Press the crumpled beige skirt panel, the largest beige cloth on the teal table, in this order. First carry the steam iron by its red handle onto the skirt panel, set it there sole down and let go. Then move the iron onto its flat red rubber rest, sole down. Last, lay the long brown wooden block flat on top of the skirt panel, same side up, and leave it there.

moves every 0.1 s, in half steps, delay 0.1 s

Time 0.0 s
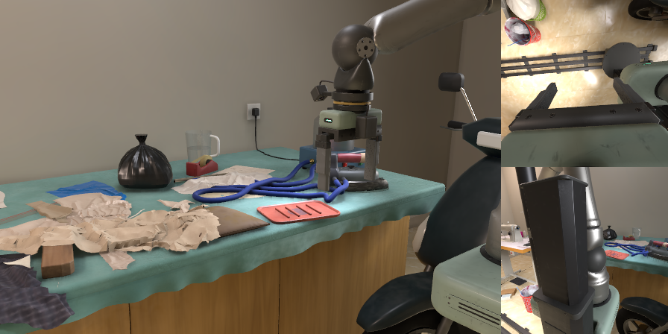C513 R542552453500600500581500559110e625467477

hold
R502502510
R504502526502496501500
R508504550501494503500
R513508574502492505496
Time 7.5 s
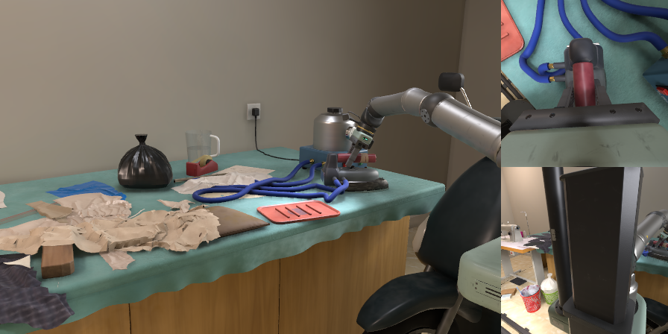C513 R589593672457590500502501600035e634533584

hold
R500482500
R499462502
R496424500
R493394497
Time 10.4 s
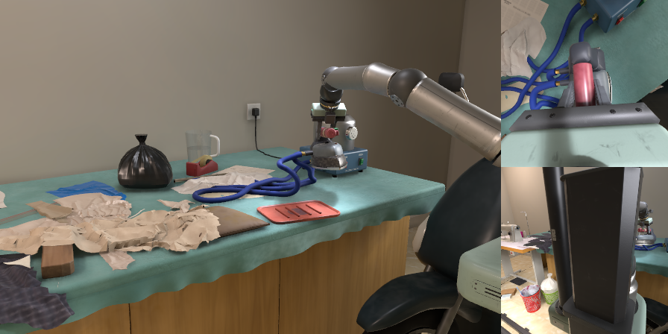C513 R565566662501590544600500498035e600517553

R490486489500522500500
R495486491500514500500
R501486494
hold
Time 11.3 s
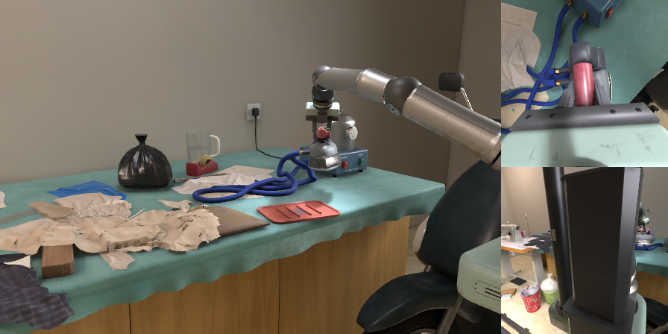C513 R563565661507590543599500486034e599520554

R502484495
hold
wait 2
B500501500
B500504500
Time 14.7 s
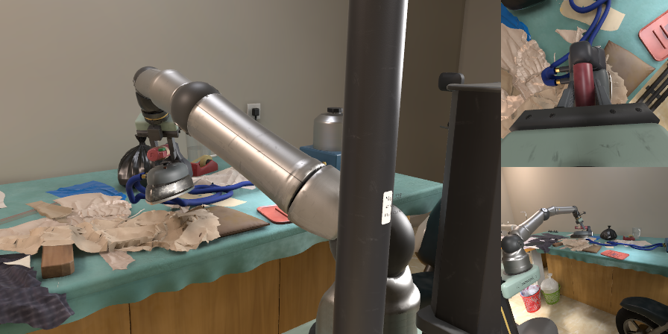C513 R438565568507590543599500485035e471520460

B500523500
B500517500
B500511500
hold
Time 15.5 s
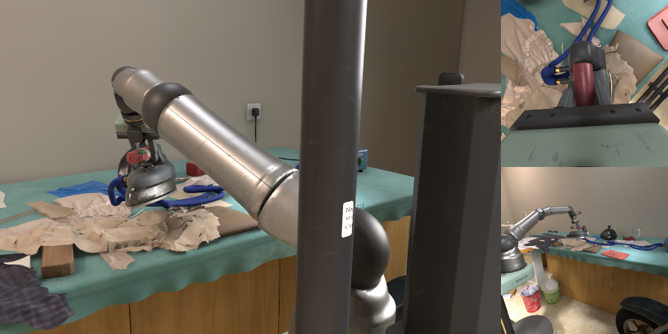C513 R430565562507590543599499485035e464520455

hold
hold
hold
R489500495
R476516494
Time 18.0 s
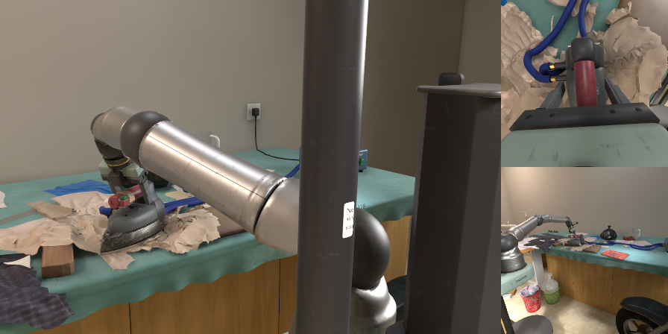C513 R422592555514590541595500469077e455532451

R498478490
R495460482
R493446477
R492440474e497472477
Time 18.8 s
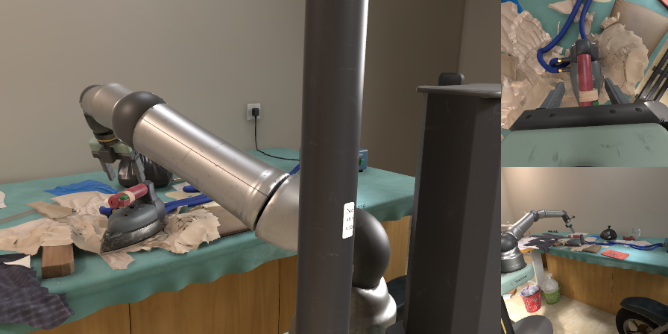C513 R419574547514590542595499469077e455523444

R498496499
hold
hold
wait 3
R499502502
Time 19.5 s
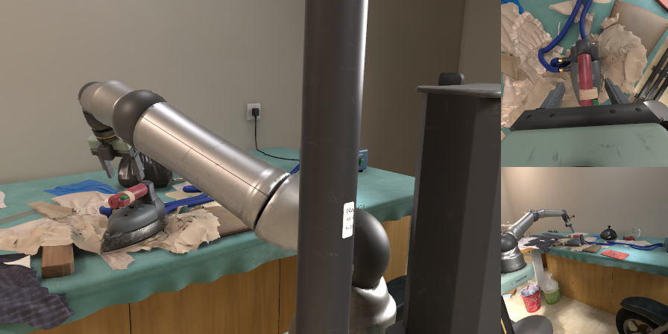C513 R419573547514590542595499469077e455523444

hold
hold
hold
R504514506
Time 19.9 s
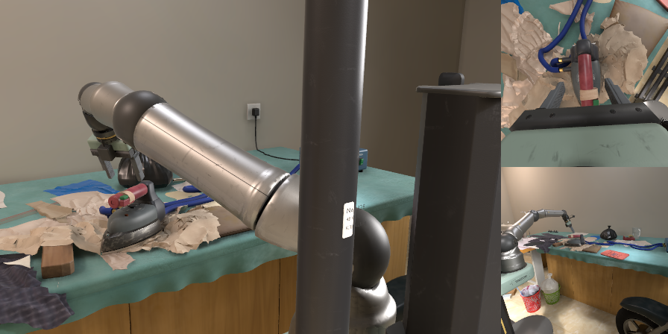C513 R419574547514590542595499469077e455523444

R510530513
R513546519500502500500
R514552522
R510554522
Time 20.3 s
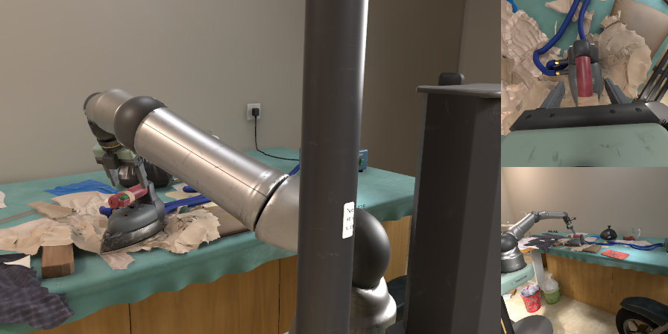C513 R422583551515590541595499468077e455527447

R509546519
R507538518
R504530515
R501518507
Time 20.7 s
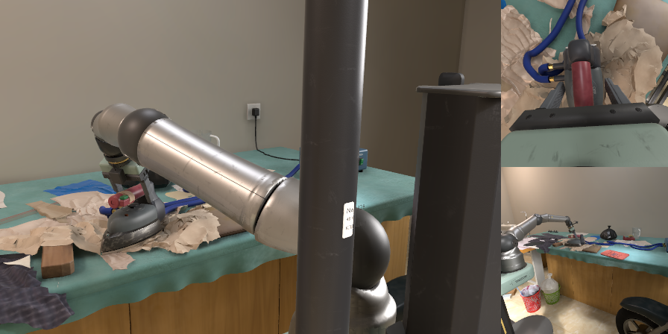C513 R423591555515590541595499468077e455532450

hold
hold
R500498500500500500460
R500500500500500500460
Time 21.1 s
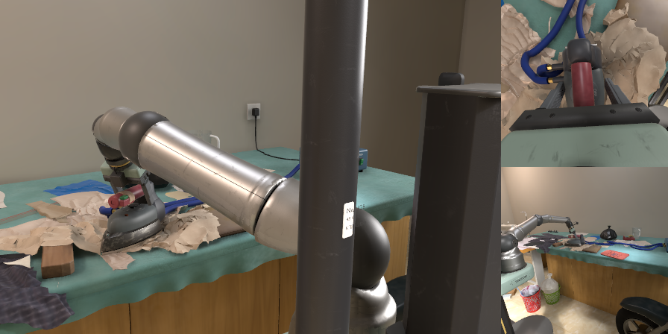C513 R423592555515590541595499468072e455532451

R502500501500500500460
R502500501500500500460
hold
hold
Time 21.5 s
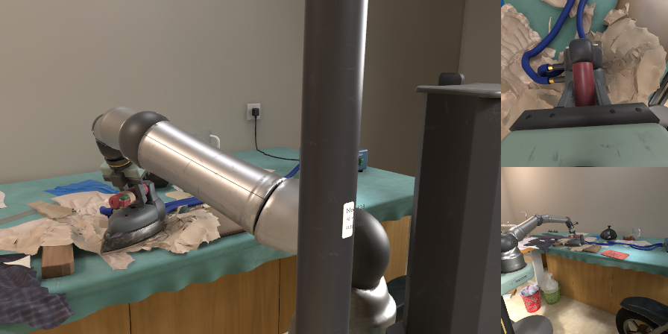C513 R423592555515590541595500468035e455532451

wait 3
R504486502
R507468503
R514436508
R521406512502502501500
R540392509501510503500
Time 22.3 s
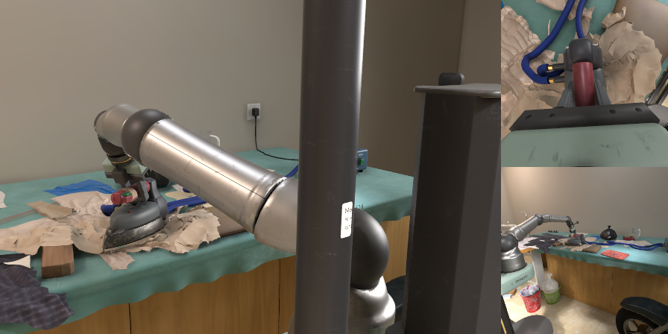C513 R425586557515590541594499467035e458529453

R564408509501518503500e519462502
R585434510502524501500e512470499
R596458510501530498500e514474502
R600464512501532498500e520476509
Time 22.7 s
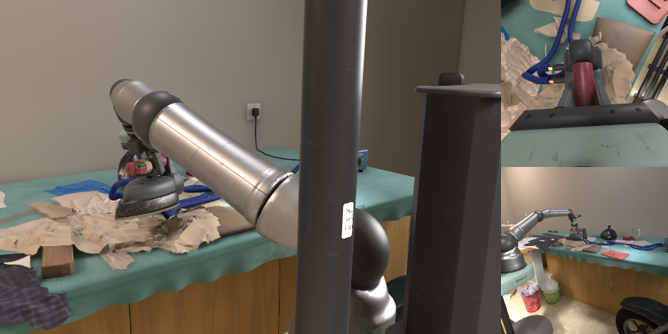C513 R441571560520590538589500453035e462522453

R602466513500532500500e524480515
R600472516500532500500e526488520
R601476519501532498500e528496526
R599482523501532498500e533502534
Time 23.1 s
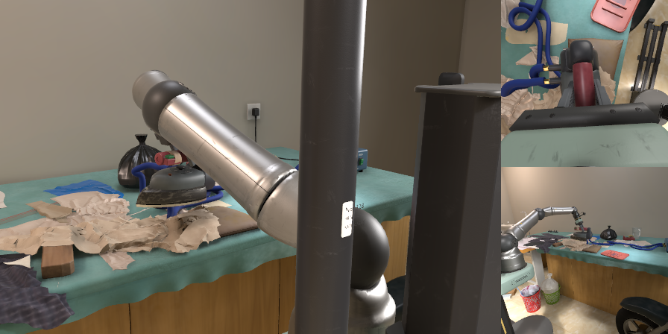C513 R463567564529590532575499433034e467520458

R598484526502532501500
R597488528502532501500
R594492529502532501500
R588496528502530501500
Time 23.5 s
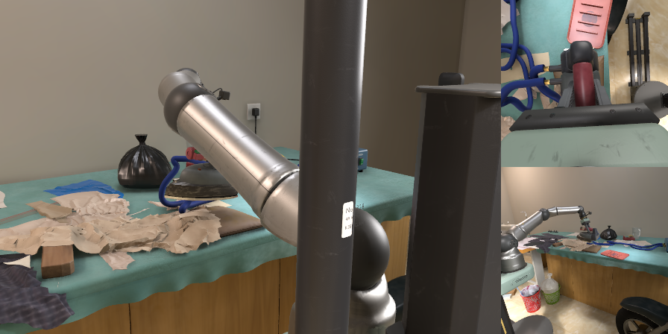C513 R485566570537590524556499417034e477522468

R579496524502526501500
R558492517502518501500
R536490512502512501500
R514488504
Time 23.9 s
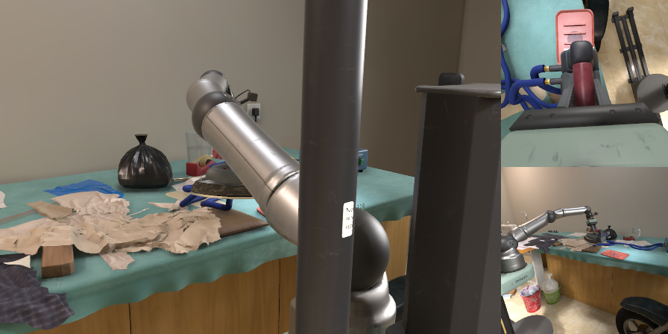C513 R501567575541590517541499409034e486526476

hold
hold
hold
hold
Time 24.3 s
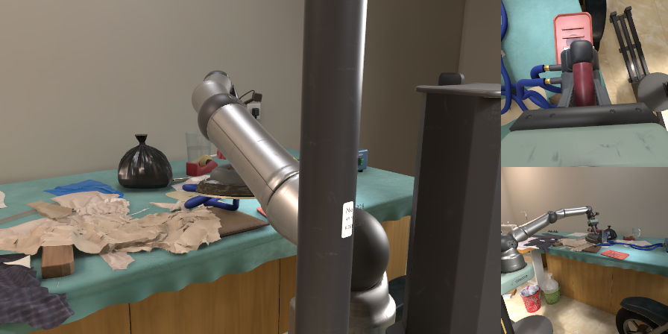C513 R502568576541590517540499408034e486526476

hold
R500486496
hold
hold
hold
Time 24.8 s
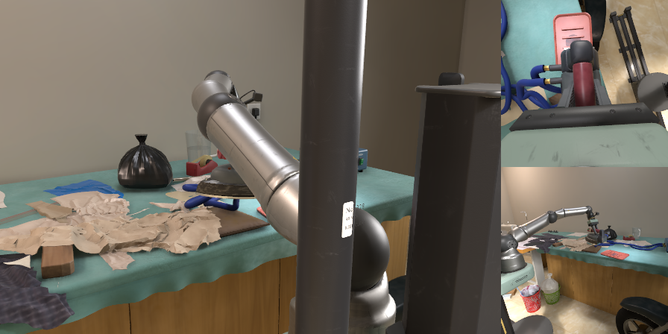C513 R502567576541590517540499408034e486526476

R499486497 B500499500
B500493500
B500481500
B501467500
B501455500
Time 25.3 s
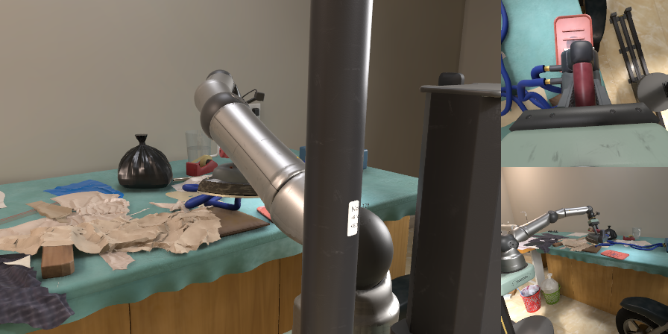C513 R506567579541590517540499408034e492526481

B500447500
B500442500
B500439500
B500439500
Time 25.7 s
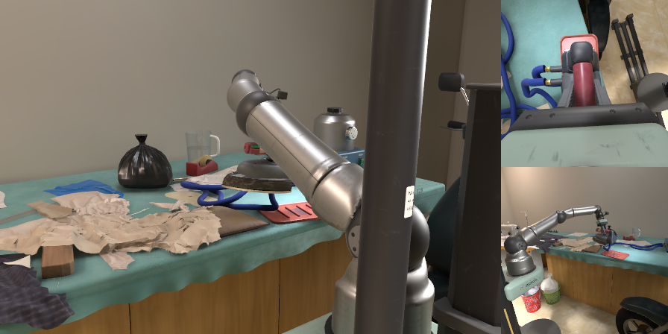C513 R526567593541590517539499408034e513526495

B500443500
B501450500
B501460500
B500471500
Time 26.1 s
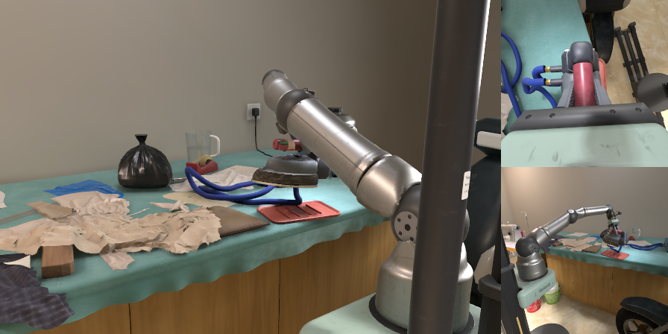C513 R545567608541590517539499408034e531526509

B500484500
hold
hold
hold
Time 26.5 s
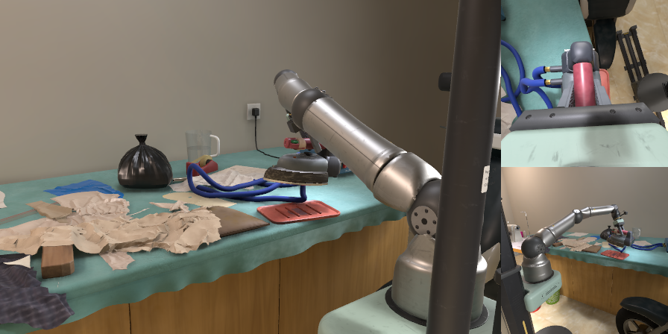C513 R550567611541590517539499408034e534526511

hold
hold
hold
hold
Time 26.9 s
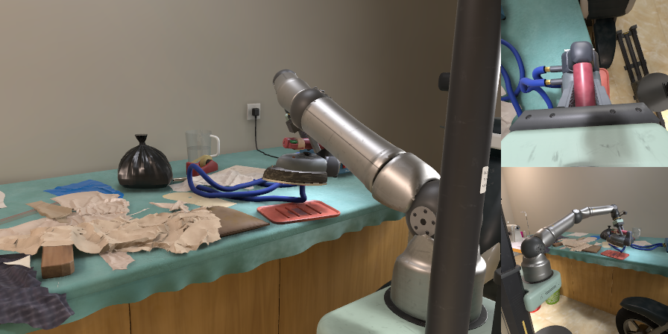C513 R550567611541590517539499408034e534526511

B500493500
B500479500
B500463500
B500452500
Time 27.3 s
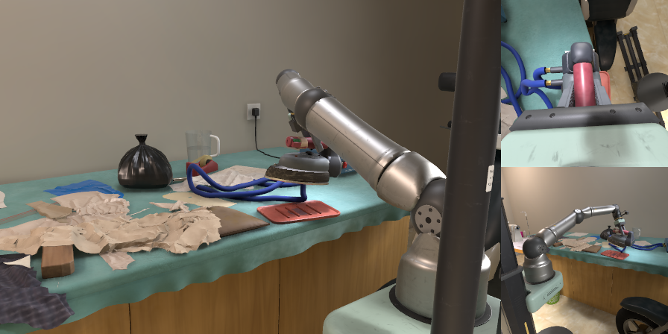C513 R556567616541590517540499408035e541526516

B500446500
B500446500
B500452500
B500462500
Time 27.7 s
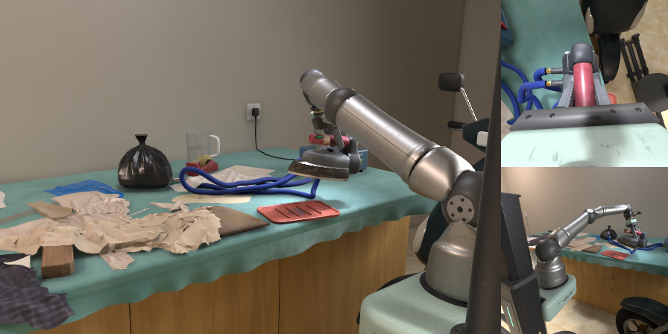C513 R576567630541590517540499408035e559526530

B501476500
hold
hold
hold
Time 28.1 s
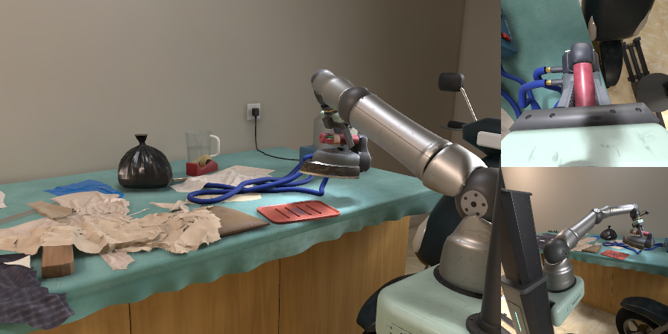C513 R580567633541590517540499408035e564526534

hold
hold
hold
hold
R497502497
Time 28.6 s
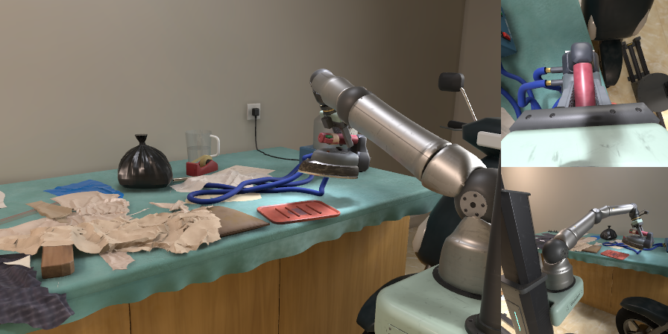C513 R580567633541590517540500408034e564526533

R495522498
R488550497
R482564492
R470554474
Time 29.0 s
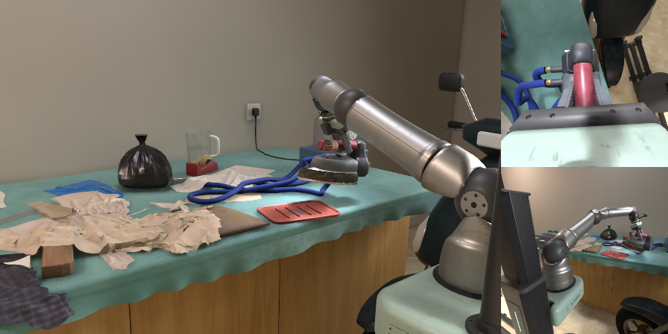C513 R579577633541590518539500408035e559529532

R456530456
R446506445
R443494442
R442488439e449486449
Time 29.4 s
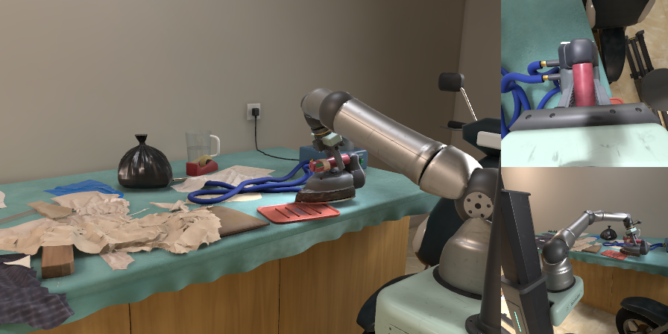C513 R570585625541590518539500408034e548526522

R444488440e452488446
R445488442e460482447
R448488444e467480452
R459488455
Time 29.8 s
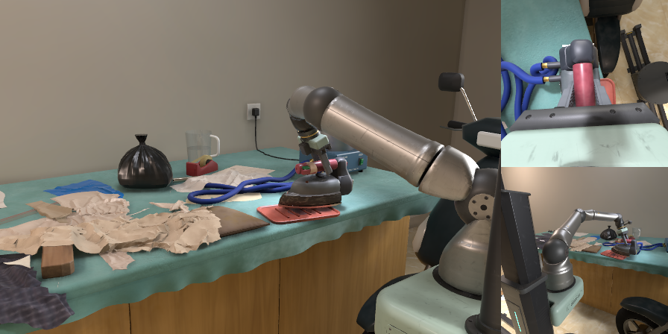C513 R557585612540590517540500408035e539524510

R471488467
R485486485
hold
R500488500
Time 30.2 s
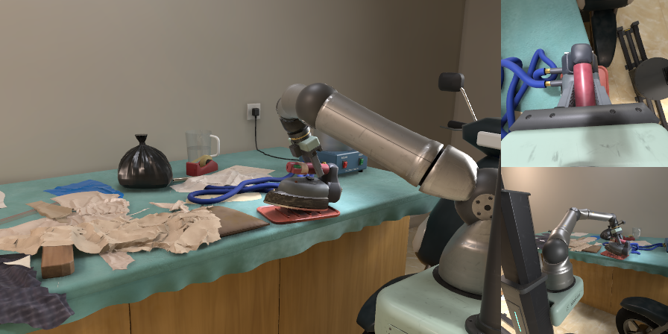C513 R552585606541590517540499408035e536523506

hold
hold
hold
R496488498
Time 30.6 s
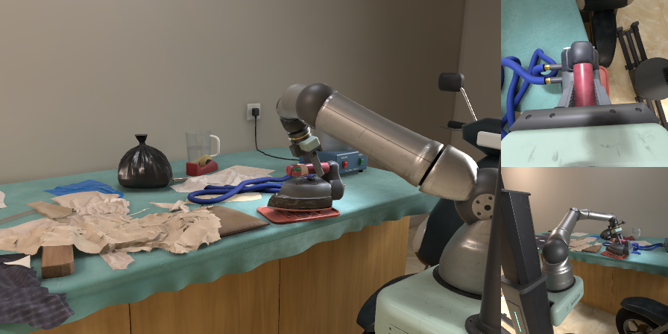C513 R552585606541590517539500408035e536523507

hold
R497488497
hold
hold
